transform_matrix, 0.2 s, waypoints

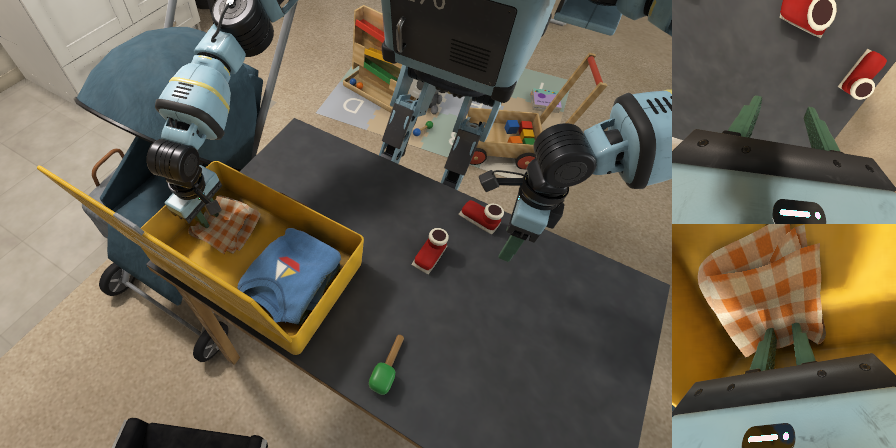R 605 -295 23, -10 -1 -99, 99 0 -10, 23. L 404 304 151, 9 0 -100, -99 -9 -9, 60. Base. Camera 927 246 806, -48 -30 -82, -53 85 0
right matrix: -0.006 0.995 -0.101 0.605 1.000 0.005 -0.007 -0.295 -0.006 -0.101 -0.995 0.023; gripper: 0.023
left matrix: 0.089 -0.992 0.091 0.404 -0.996 -0.089 -0.001 0.304 0.009 -0.091 -0.996 0.151; gripper: 0.060
base: 0.000 0.000 0.000

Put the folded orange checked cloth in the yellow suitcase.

right matrix: -0.005 0.996 -0.093 0.599 1.000 0.004 -0.010 -0.296 -0.010 -0.093 -0.996 0.020; gripper: 0.030
left matrix: 0.087 -0.992 0.091 0.405 -0.996 -0.088 -0.003 0.303 0.011 -0.090 -0.996 0.151
